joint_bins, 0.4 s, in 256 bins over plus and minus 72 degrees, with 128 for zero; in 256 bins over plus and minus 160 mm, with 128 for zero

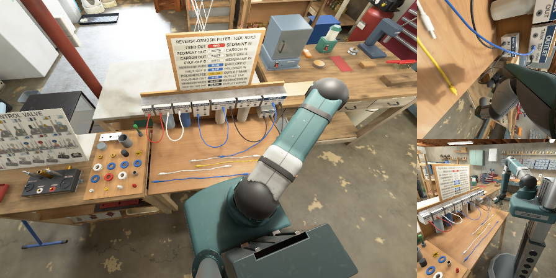R joints 58 61 116 -41 -63, 313 -444 116, -26 -59 -77, 96 -20 -18, 18, tips 17 24 106, 17 70 107, 7 44 74. Torso joints 843. Base. Head -18 58. Camera 5 151 980, 50 -16 -85, -31 -95 0

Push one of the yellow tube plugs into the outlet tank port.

131 143 122 111 146 49 128 128 128 128 128 128 128 128 128 128 128 128 128 128 128
